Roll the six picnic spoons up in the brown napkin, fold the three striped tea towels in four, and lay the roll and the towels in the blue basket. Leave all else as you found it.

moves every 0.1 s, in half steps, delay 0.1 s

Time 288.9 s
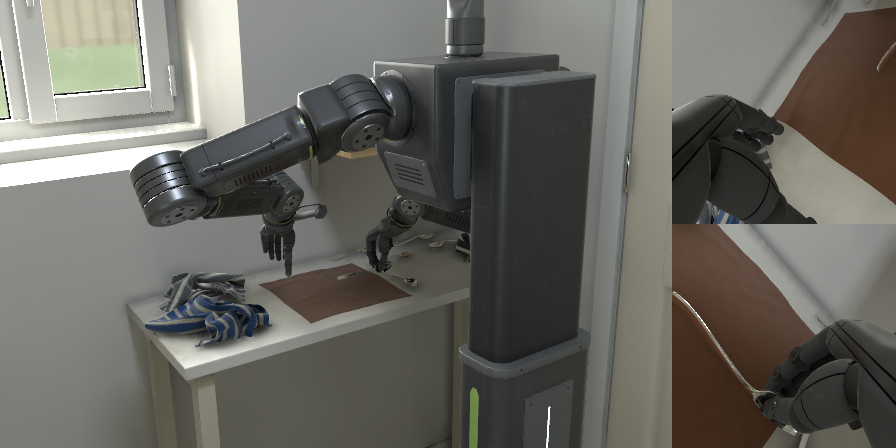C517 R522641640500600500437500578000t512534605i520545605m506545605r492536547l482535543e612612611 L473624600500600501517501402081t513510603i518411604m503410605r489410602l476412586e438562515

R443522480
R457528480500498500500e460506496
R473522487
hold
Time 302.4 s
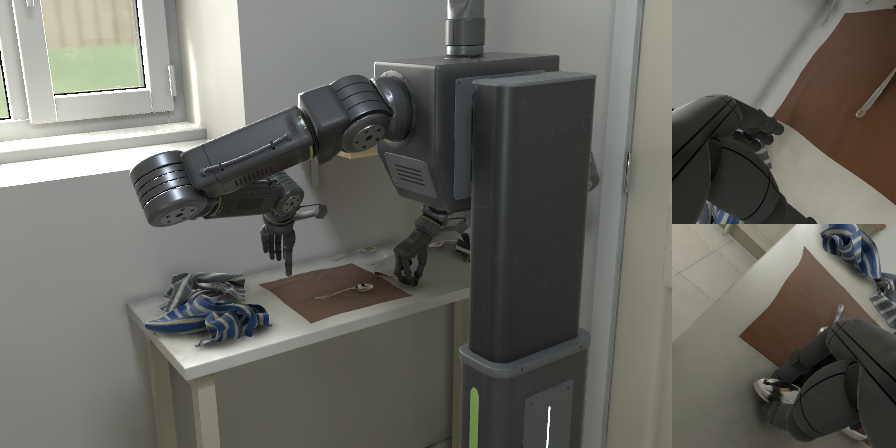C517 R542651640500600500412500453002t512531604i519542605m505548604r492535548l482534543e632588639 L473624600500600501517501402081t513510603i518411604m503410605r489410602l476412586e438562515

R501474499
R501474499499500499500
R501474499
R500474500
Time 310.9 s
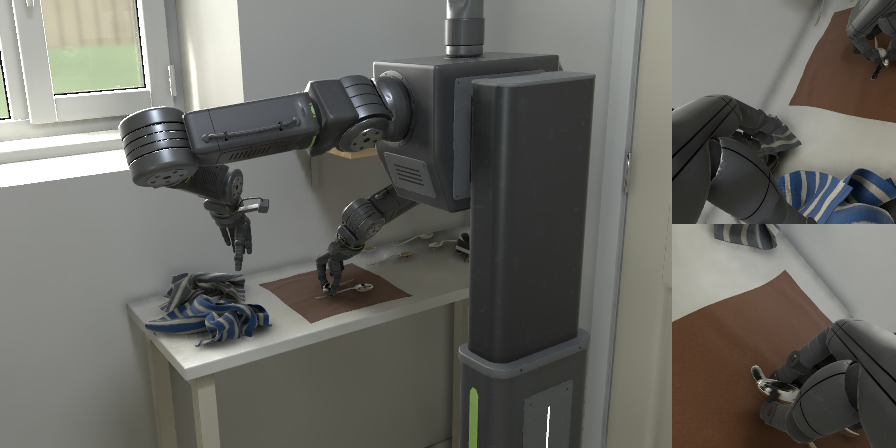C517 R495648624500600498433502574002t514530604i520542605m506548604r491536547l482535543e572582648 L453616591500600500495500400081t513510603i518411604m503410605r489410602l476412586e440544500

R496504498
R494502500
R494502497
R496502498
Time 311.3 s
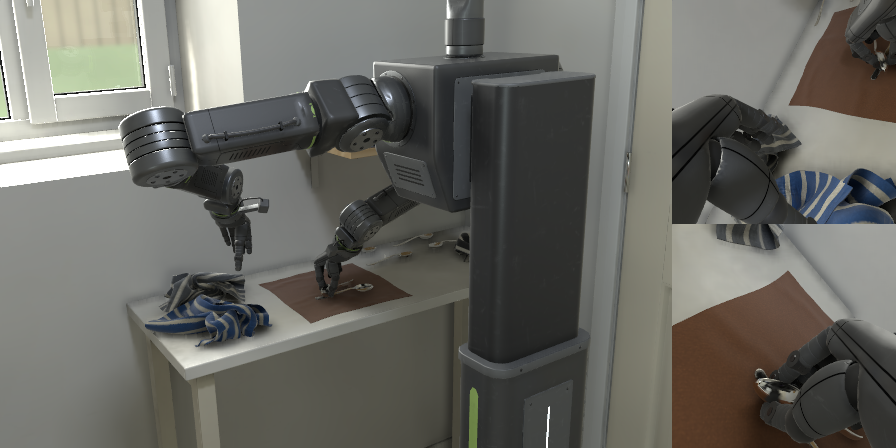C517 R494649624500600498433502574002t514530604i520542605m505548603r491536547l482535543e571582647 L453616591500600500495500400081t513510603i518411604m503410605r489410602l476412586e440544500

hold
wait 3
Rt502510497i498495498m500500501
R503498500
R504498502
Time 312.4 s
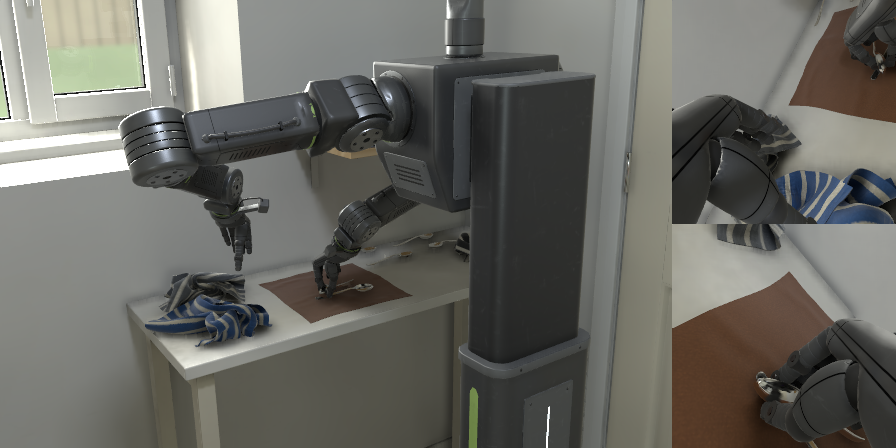C517 R494650624500600498433502574002t514530604i520542605m505548604r491536547l482535543e571583647 L453616591500600500495500400081t513510603i518411604m503410605r489410602l476412586e440544500

Rt502509497
Rt501504499i499498499m500499500
Rt500499500i500501500m500501500
Ri500501500
Rt500498500i500502500m500502500
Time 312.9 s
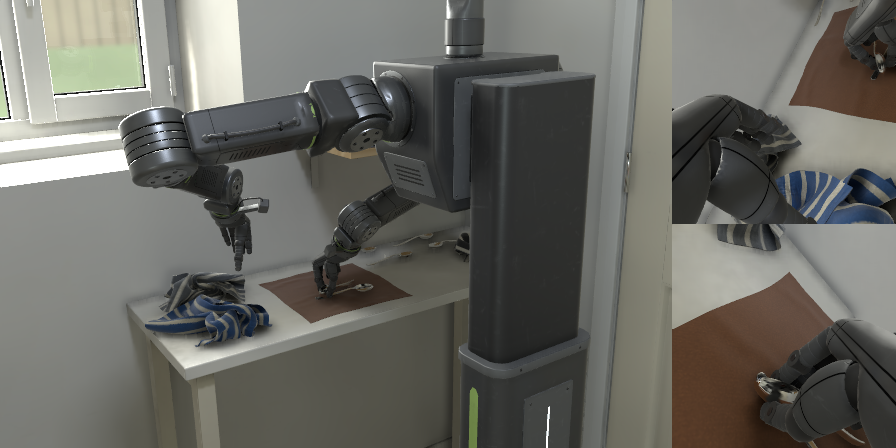C517 R493650624500600498433502574003t513530604i520543605m505548604r491536547l482535543e571583647 L453616591500600500495500400081t513510603i518411604m503410605r489410602l476412586e440544500

Rt500498500i500502500m500503500
Rt500496500i500504500m500505500
Rt500490500i500514500m500510501r500498502l500499503
Rt500492500i500514500r500499503
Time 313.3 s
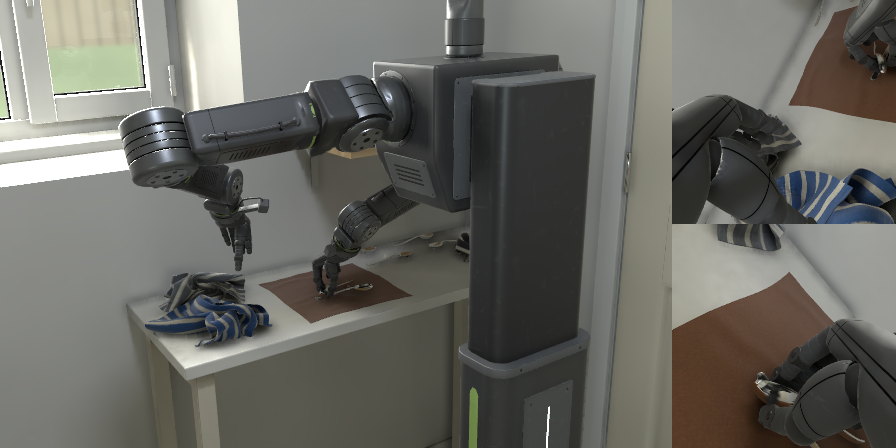C517 R493650624500600498433502574009t513527604i520545605m505551604r491536547l482535543e571583647 L453616591500600500495500400081t513510603i518411604m503410605r489410602l476412586e440544500

Rm500505501r500498506l501498505
Rl500500503
Rt499500500r500500503l500500502
Rr500500502l500500501
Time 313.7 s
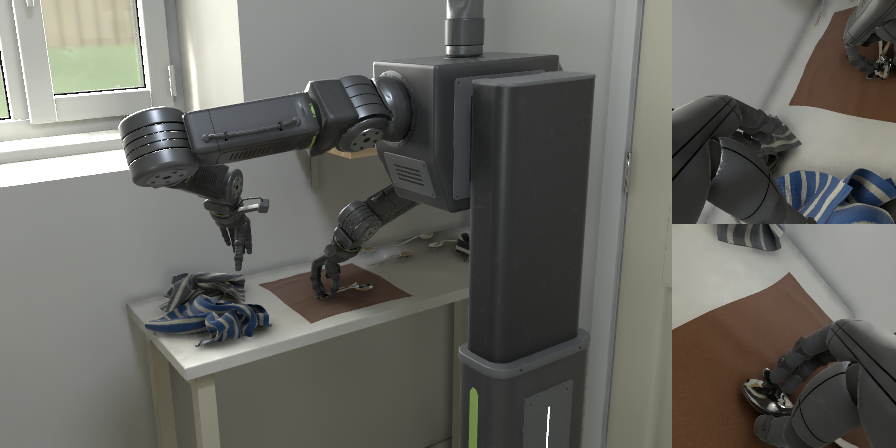C517 R493650624500600498433502574027t513519604i520559605m505559605r491534553l482533547e571583647 L453616591500600500495500400081t513510603i518411604m503410605r489410602l476412586e440544500

Rr500500502l500500501
hold
Rl501500501
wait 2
Rl500499501e504508496
Re523538478
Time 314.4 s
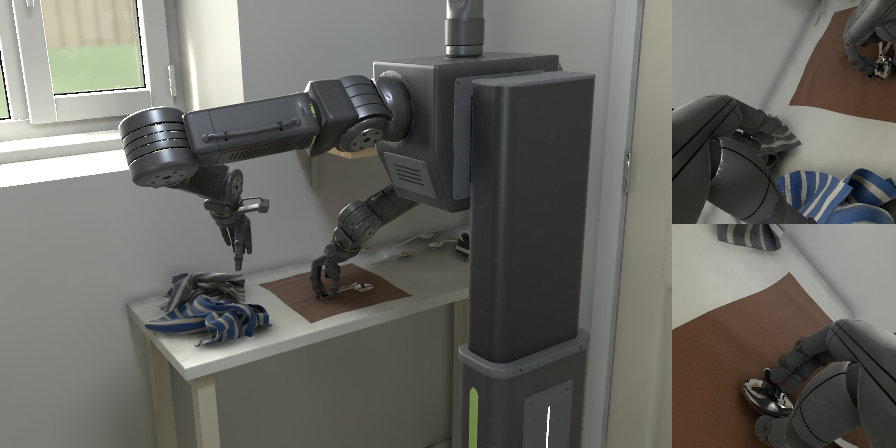C517 R493650624500600498433502574028t512519604i520559605m505559605r491534555l482534549e571583647 L453616591500600500495500400081t513510603i518411604m503410605r489410602l476412586e440544500

Re542568457
Re551588438
Re550590422
Re545586411
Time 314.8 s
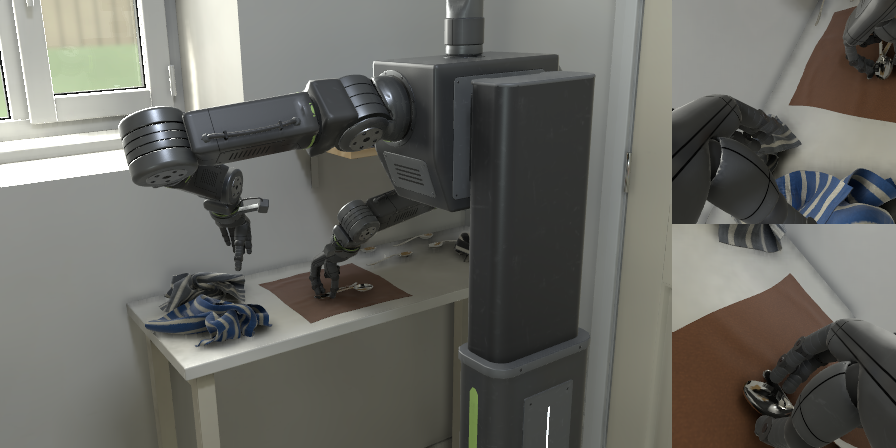C517 R493649624500600497433502574027t512519604i520559605m505559605r491534555l482533550e576592641 L453617591500600500495500400081t513510603i518411604m503410605r489410602l476412586e440543500

R503500500e537580399
Re529572390
Re520562382
Re512548390
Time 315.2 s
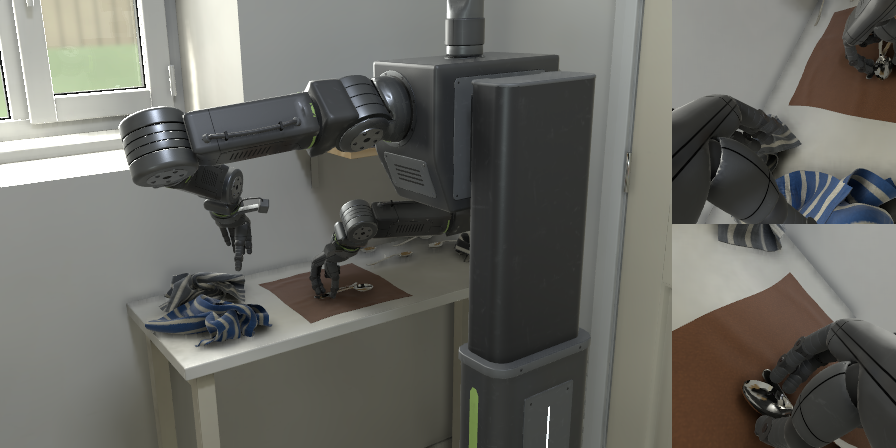C517 R493649624500600497433502574027t512519604i520559605m505559605r491534555l482533550e583606625 L453617591500600500495500400081t513510603i518411604m503410605r489410602l476412586e440544500

R504500499
hold
hold
hold
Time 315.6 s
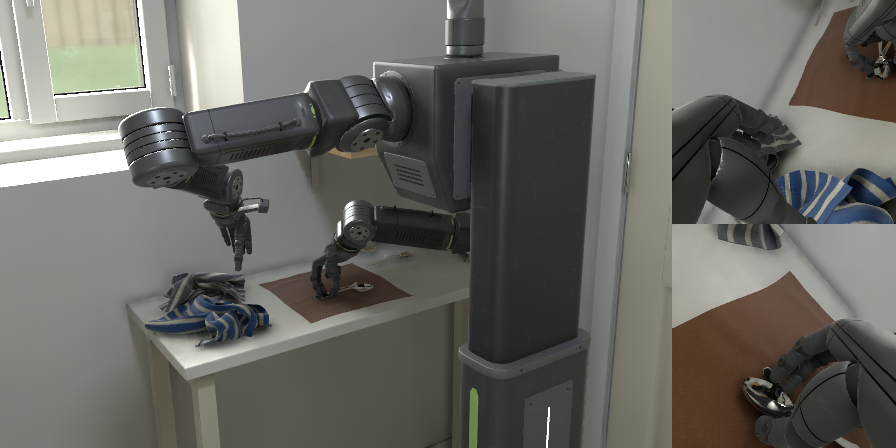C517 R494649624500600498433502574027t512519604i520559605m505559605r491534555l482533550e585612612 L453616591500600500495500400081t513510603i518411604m503410605r489410602l476412586e440544500

R503486497510502507500t500498500i500502500m500502500
R504472496517504512500t500497500i500503500m500503500
R510464499522506518500t500496500i500504500m500504500
R514464506522506518500
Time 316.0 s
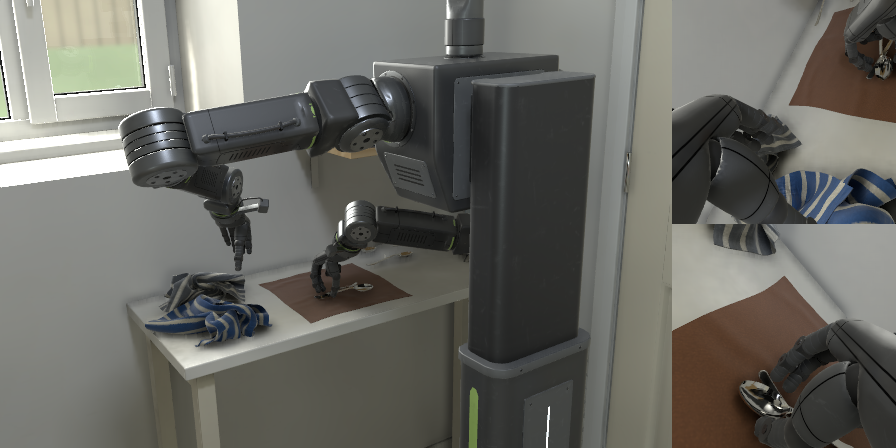C517 R494648624497600502434497575030t512518604i520561605m505561605r491534555l482533550e586612611 L453617591500600500495500400081t513510603i518411604m503410605r489410602l476412586e440544500

R525472521518506513500t500497500i500502500m500502500
R534478536i500502500m500502500
R547486552506506503500
R553490562t500498500i500502500m500502500
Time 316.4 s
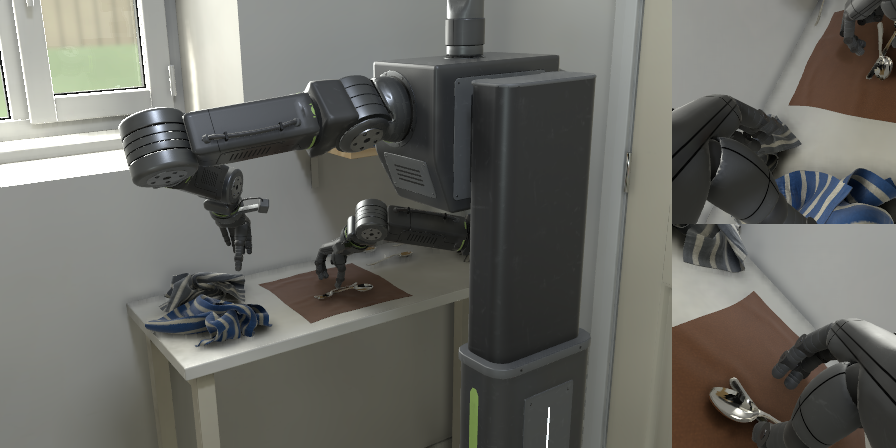C517 R497642627489599513437483576037t512515604i520564605m505564605r491534555l482533550e592613611 L453616591500600500495500400081t513510603i518411604m503410605r489410602l476412586e440544500

R560494570501506501500
R562494571t501498500i500502500m500502500
R562496571500506500500
R562496571t500498501i500502500
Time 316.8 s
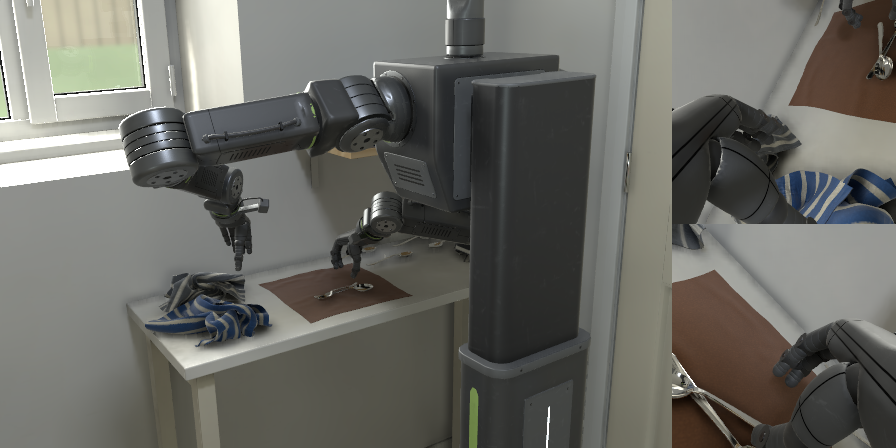C517 R506641639489598514440482578041t512513604i520566605m505566605r491534555l482533550e601611616 L453616591500600500495500400081t513510603i518411604m503410605r489410602l476412586e440544500

R560496572500506500500e553478535
R560494572t500498500m500502500
R560494572500506500500i500501500
R562496571500506500500
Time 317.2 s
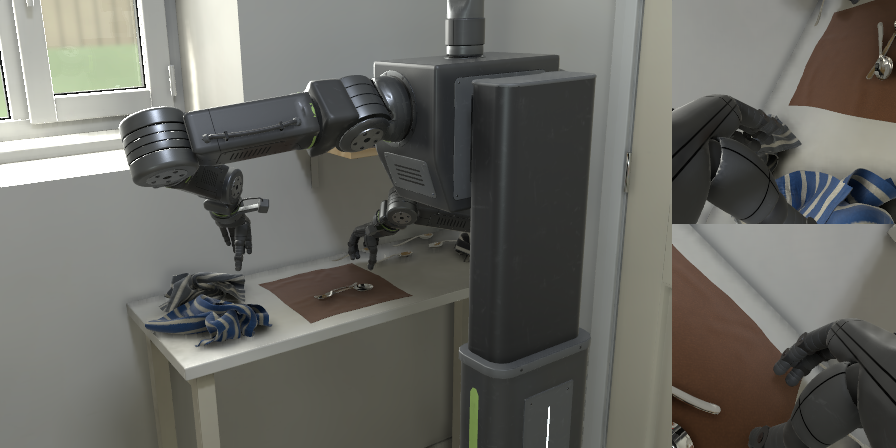C517 R516641651489598514442482579044t512511605i520568605m505567605r491534555l482533550e610608622 L453616591500600500495500400081t513510603i518411604m503410605r489410602l476412586e440544500

R559500568
R555502567499504499500
R552504567499504499500
R552506567499504499500
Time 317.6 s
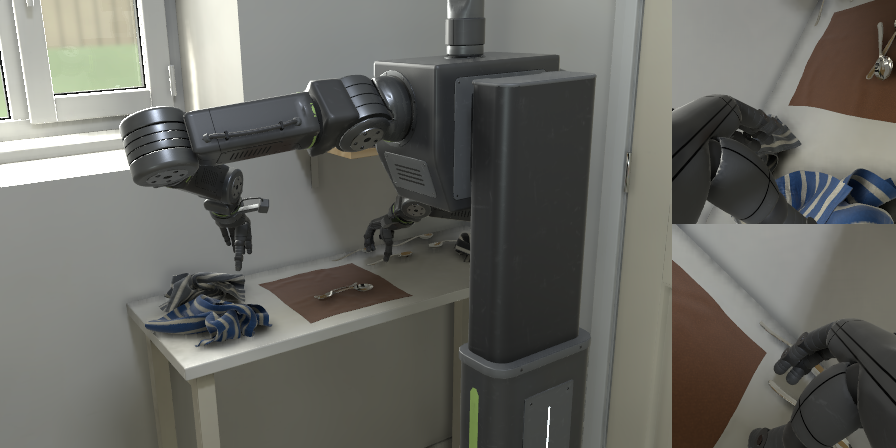C517 R526641664490599514444483581046t513510604i520568605m505569605r491534555l482533550e618604626 L453616591500600500495500400081t513510603i518411604m503410605r489410602l476412586e440543500

R551506565499504499500e532470528
R551508565497504497500
R548506565497504497500
R549508564497504497500
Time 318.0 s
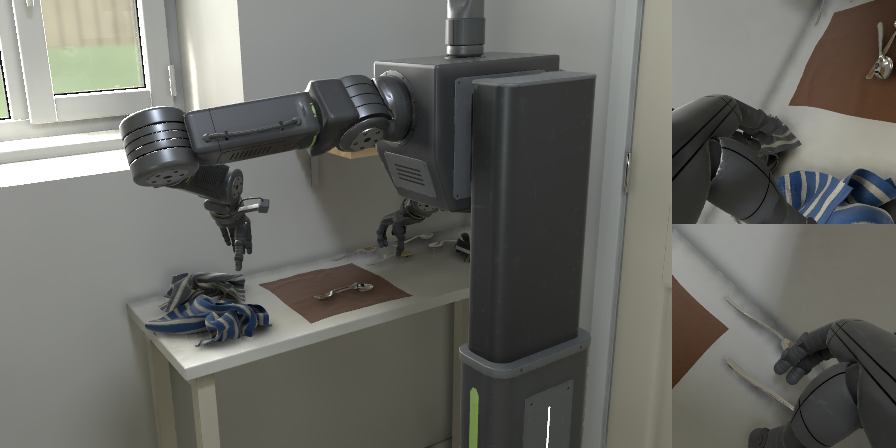C517 R534642675491599513446485582046t513510604i520568605m505569605r491534555l482533550e624599631 L453616591500600500495500400081t513510603i518411604m503410605r489410602l476412586e440543500

R549506564499504499500
R546506561497504500500
R533504541
R518502522
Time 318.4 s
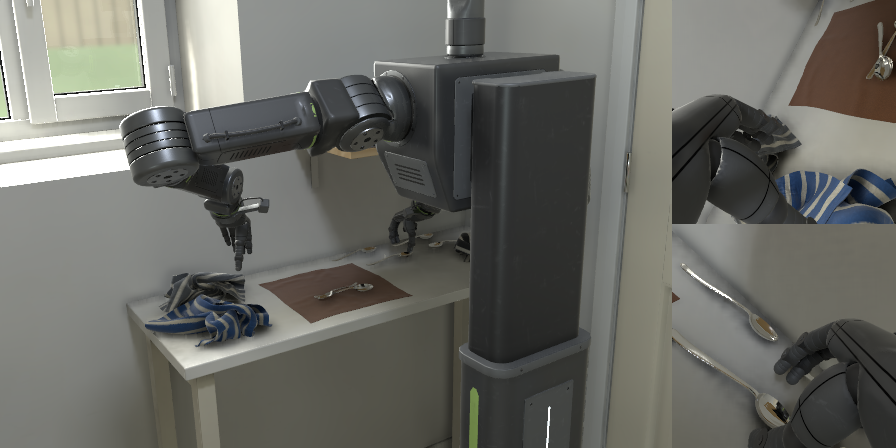C517 R542643686493599511447487584046t513510604i520568605m505569605r491534555l482533550e628595634 L453616591500600500495500400081t513510603i518411604m503410605r489410602l476412586e440543500

hold
hold
hold
hold
hold
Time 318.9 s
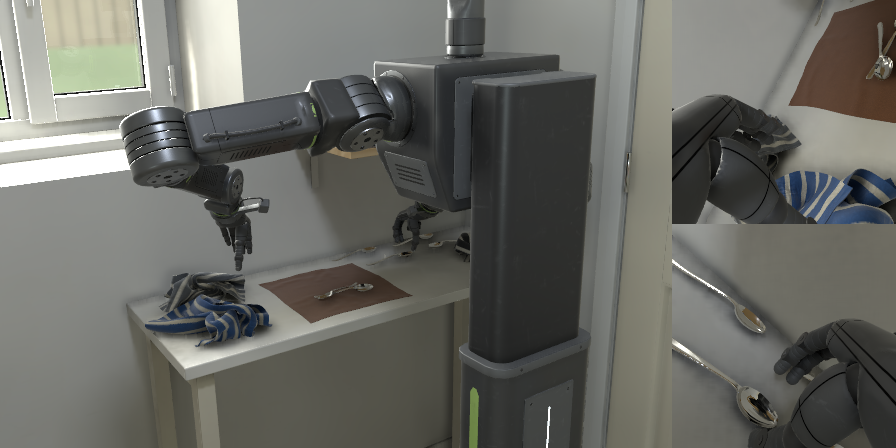C517 R544644689493599511448487584046t513510604i520568605m505569605r491534555l482533550e628594635 L453616591500600500495500400081t513510603i518411604m503410605r489410602l476412586e440543500

hold
R500500497
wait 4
R500502500497502497500
R499506501496502496500
R497510503493502496500
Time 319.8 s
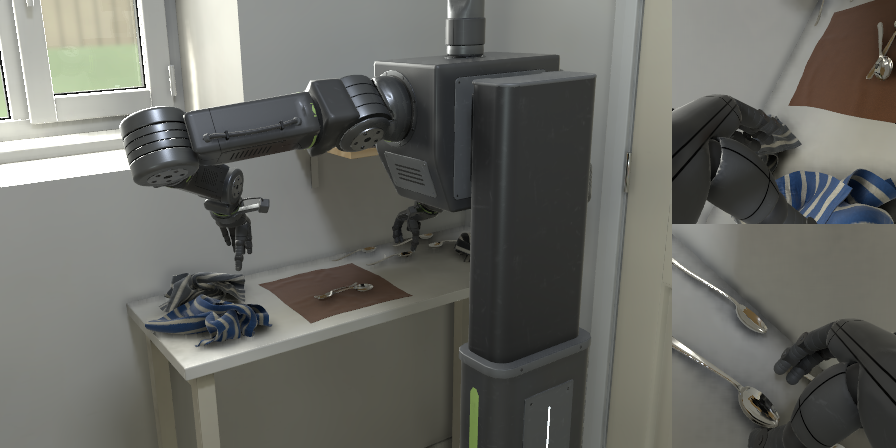C517 R544644689493599510448488584046t513510604i520568605m505569605r491534555l482533550e628594635 L453616591500600500495500400081t513510603i518411604m503410605r489410602l476412586e440543500

R497512506493502496500
R497512506492504494500
R498512504492504494500
R497512503493502496500
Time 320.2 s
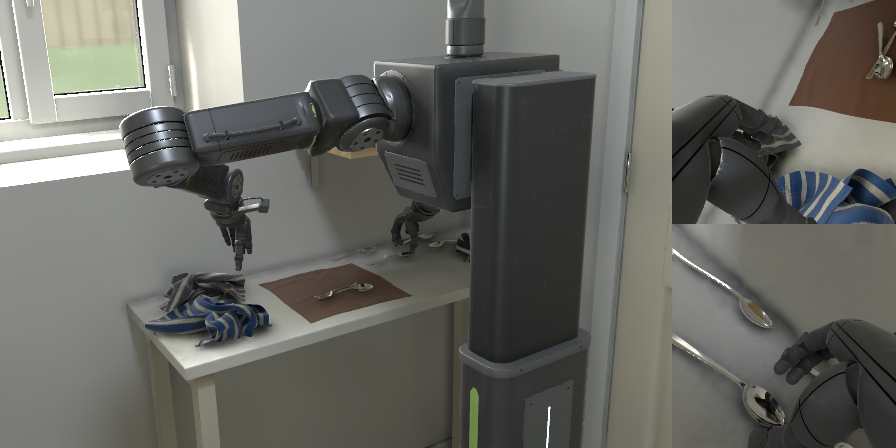C517 R543646690497600506449493586046t513510604i520568605m505569605r491534555l482533550e625594636 L453616591500600500495500400081t513510603i518411604m503410605r489410602l476412586e440543500

R499512501494502497500
R500512500
R500512500496500498500
R501512499
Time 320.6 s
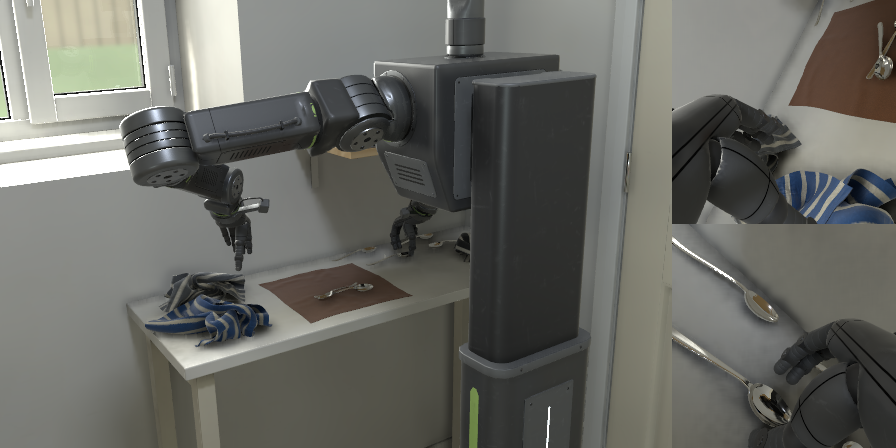C517 R543648690499600502450497587046t513510604i520568605m505569605r491534555l482533550e623595637 L453616591500600500495500400081t513510603i518411604m503410605r489410602l476412586e440543500

R500512500496500498500
R503508500
hold
hold
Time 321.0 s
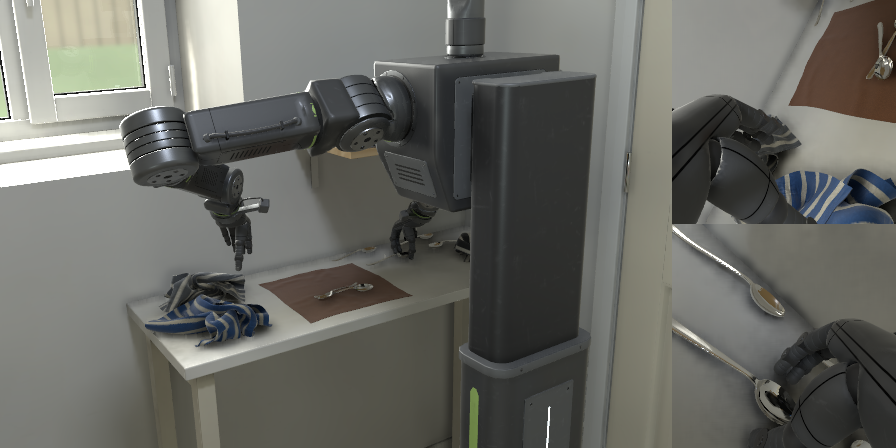C517 R542651690500600500450500587046t513510604i520568605m505569605r491534555l482533550e622595637 L453616591500600500495500400081t513510603i518411604m503410605r489410602l476412586e440543500

R501500499
hold
Rt500503500i500497500m500497500
Rt500506500i500495500m500495500
Ri500495500m500495500
Rt500505500i500495500m500495500
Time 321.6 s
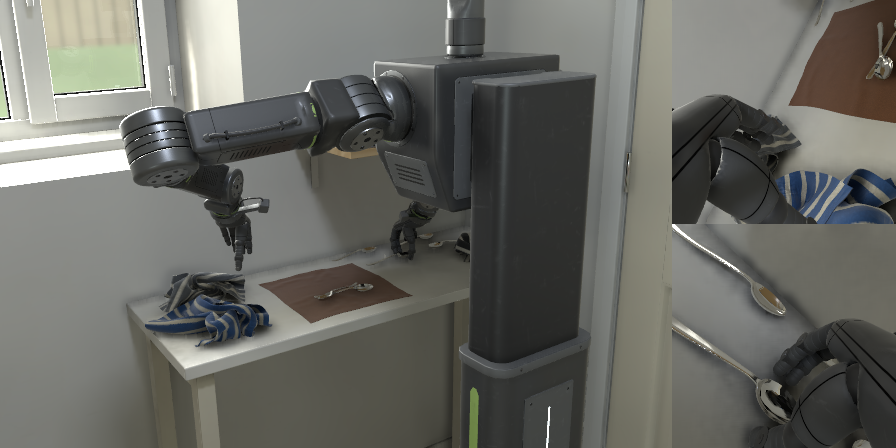C517 R542651690500600500450500587041t513512604i520566605m505566605r491534555l482533550e621595637 L453616591500600500495500400081t513510603i518411604m503410605r489410602l476412586e440543500

Rt500504500i500495500m500495500
Rt500504500i500495500m500495500
Ri500495500m500495500
Rt500504500i500495500m500495500
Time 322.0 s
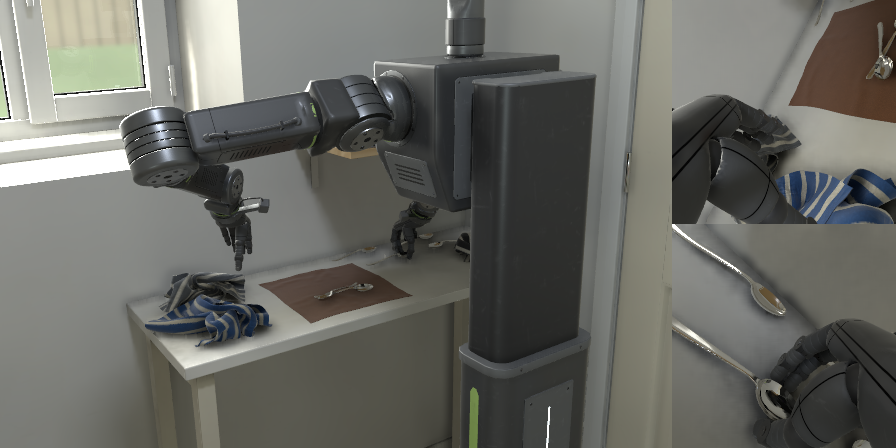C517 R542651690500600500450500587030t513518604i520560605m505560605r491534555l482533550e621595637 L453616591500600500495500400081t513510603i518411604m503410605r489410602l476412586e440543500

Rt500504500i500495500m500495500
Rt500499500i500499500m500499500
Rt500505499i500498499m500498499
Rt501510498i499497499m500496498r500500498l501500498
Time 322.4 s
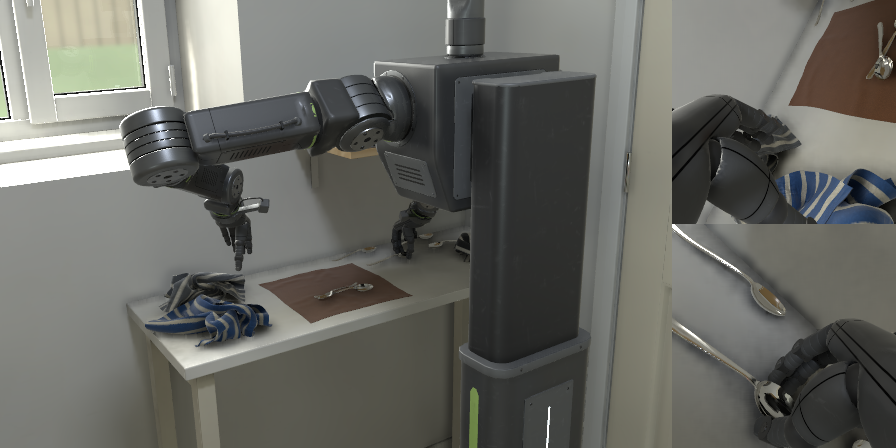C517 R542651690500600500450500587025t513519605i520556606m505556606r491534555l482533550e621595637 L453616591500600500495500400081t513510603i518411604m503410605r489410602l476412586e440543500

Rt501512498i499496499
Ri499495499m500495498r500500497
Ri500494499m500494498l501500498
Rr500500498
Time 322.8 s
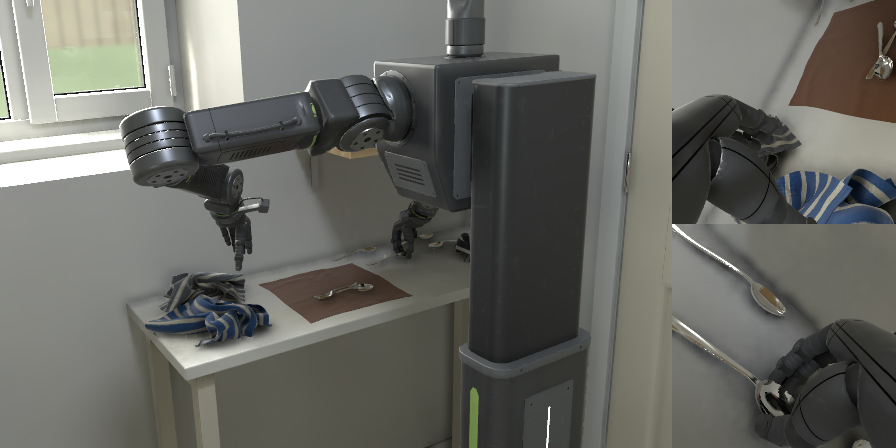C517 R542651690500600500450500587023t513520604i520556605m505556605r492534553l482533548e622595637 L453616591500600500495500400081t513510603i518411604m503410605r489410602l476412586e440543500

Rr500500498l500500498
hold
Rt500511497r500500498l500500498
hold
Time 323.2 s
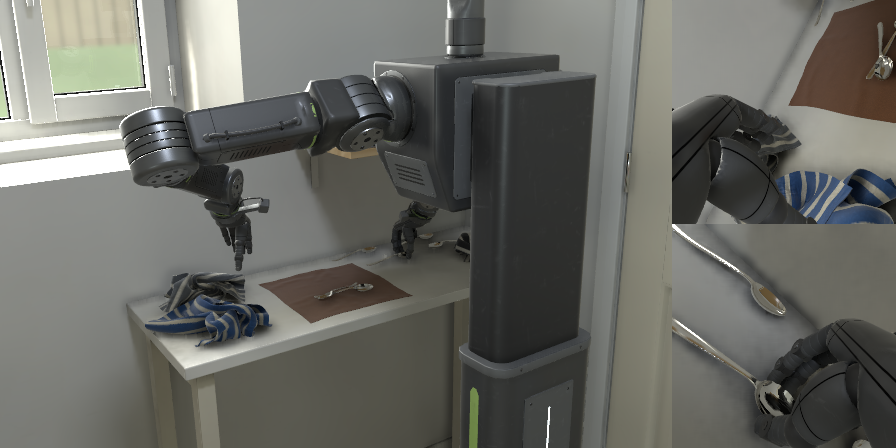C517 R542651690500600500450500587023t513520605i520555605m505556605r492534551l482533546e622595637 L453616591500600500495500400081t513510603i518411604m503410605r489410602l476412586e440543500

R501498499r500500498l500501498
R503492497503500500500
R506484495506500503500t501508498i499496499m500495499r500501498
R506478492507500504500l500501499
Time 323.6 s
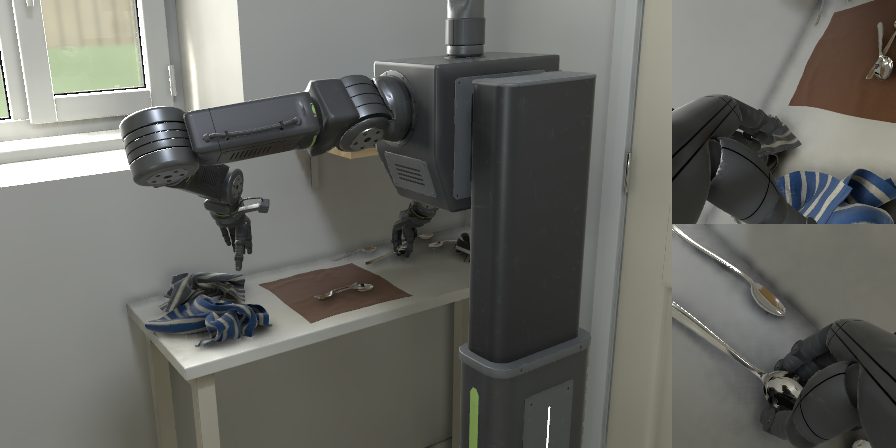C517 R542651690500600500450500587010t513528602i520551605m505551604r492534549l482533544e622595637 L453616591500600500495500400081t513510603i518411604m503410605r489410602l476412586e440543500

R506476492507500504500i500497499m500498500
R506478492507500504500t500502500m500498500r500501499
R506478492508500503500t500502500i500498500l500501500
R506478492508500503500t499494503i500503502m500501502r500499508l501498507
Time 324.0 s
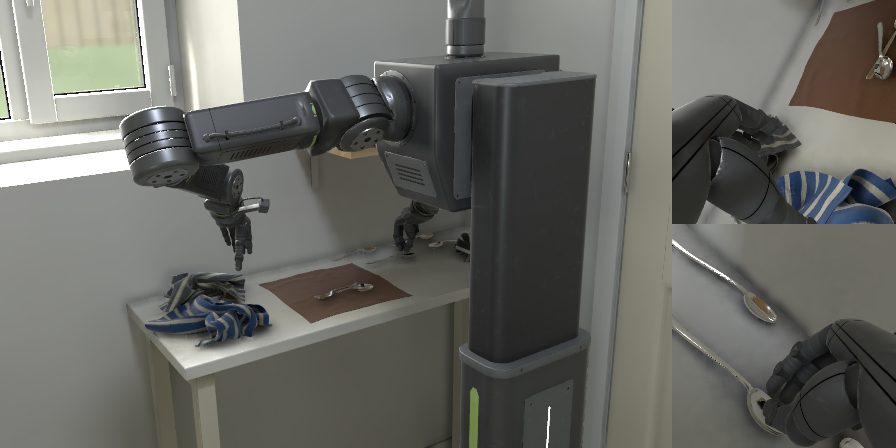C517 R543647689498600504450495587004t513532602i520548604m505548604r492535548l482534543e625595636 L453616591500600500495500400081t513510603i518411604m503410605r489410602l476412586e440543500

R504484493506500503500t499497503i500500502m500498502
Rt499499502i500498501
Rt500504501i500495500m500495500l500500502
Rt500502500i500497500m500499500
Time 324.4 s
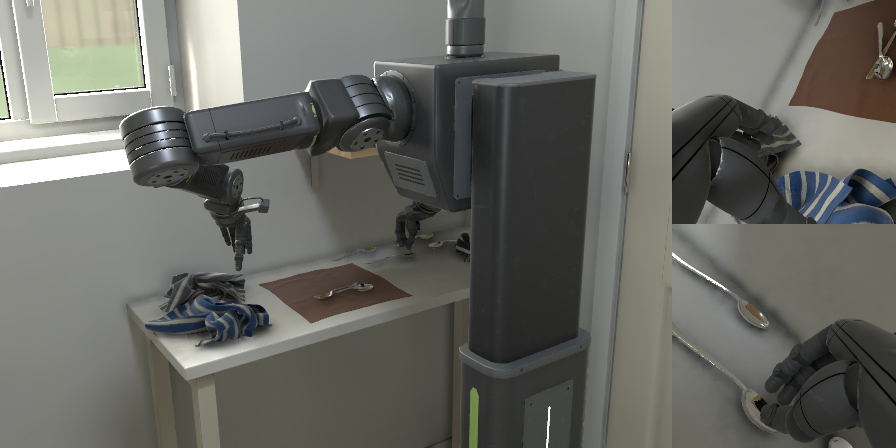C517 R544644688496600508450491586006t513529605i520549606m505547606r492533555l483532550e627595635 L453616591500600500495500400081t513510603i518411604m503410605r489410602l476412586e440543500

R501500499501504501500t500494500i500508500m500509500
R503502500503510503500t500497500i500505500m500506500
R501504501504514502500t500496500i500505500m500505500
R501504501504516502500
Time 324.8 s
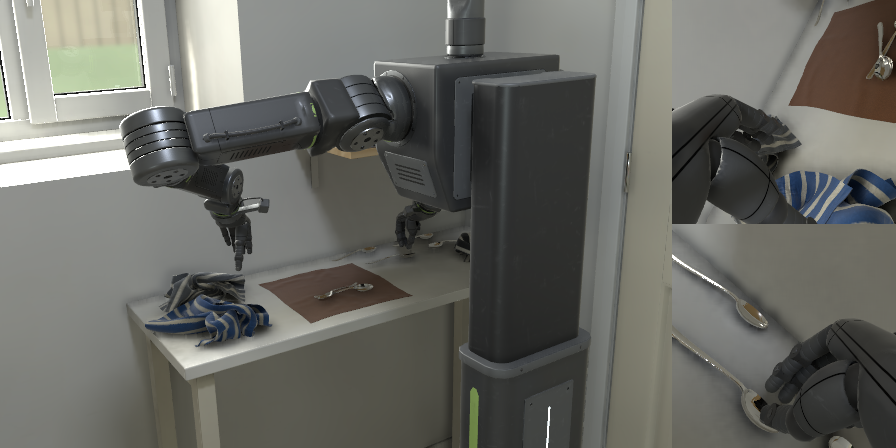C517 R544644688495599509452490587011t512527605i520551606m505551605r492534556l482532550e627595634 L453616591500600500495500400081t513510603i518411604m503410605r489410602l476412586e440543500

R501506501506518503500t500495500i500505500m500506500
R501506501506518503500t500490500i500510500m500511500
R501504501503514503500t500485500i500515500m500515500
hold
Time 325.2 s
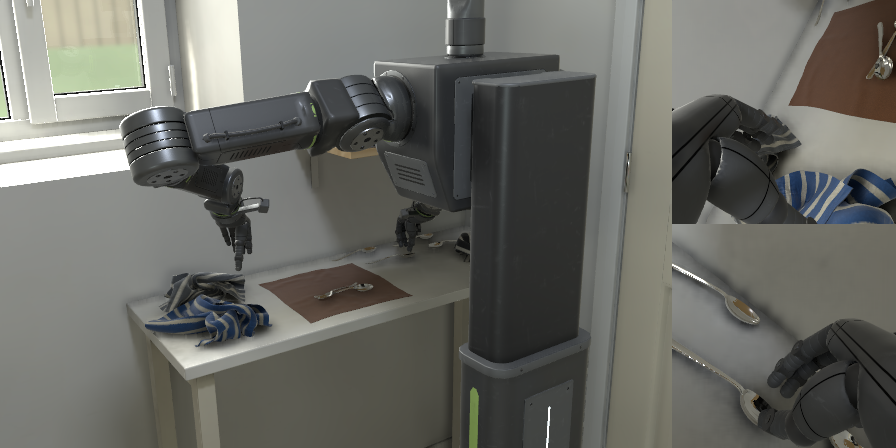C517 R544645689495599512462487591021t512523605i520556606m505557606r492534556l482532550e625598632 L453616591500600500495500400081t513510603i518411604m503410605r489410602l476412586e440543500

hold
hold
hold
hold
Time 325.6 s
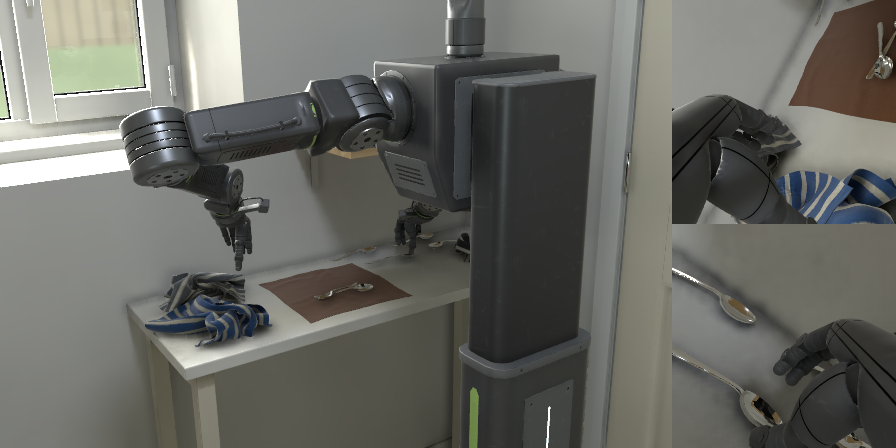C517 R544646689495599512465487593044t512511605i520568606m505568606r492534556l482532550e624599631 L453616591500600500495500400081t513510603i518411604m503410605r489410602l476412586e440543500

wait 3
R501500499
R501504499
R501510499
R501512499
R503514497
